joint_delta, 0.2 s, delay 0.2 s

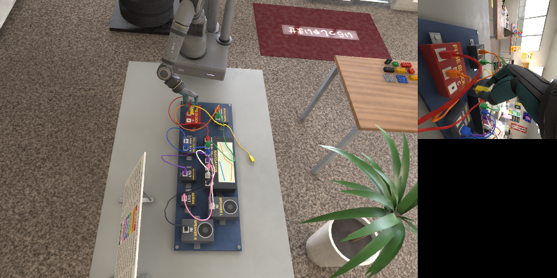R joints -3 24 -19 125 -103 -61 -14, 442 51 126, 58 20 -79, -31 95 1, 2, tips 14 29 104, 13 49 105, 5 38 52. Torso joints 579. Base. Camera 1234 108 1184, -52 3 -85, -11 99 11

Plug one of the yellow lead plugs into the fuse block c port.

R520577508485546504426498t500510497i502489496m500500500
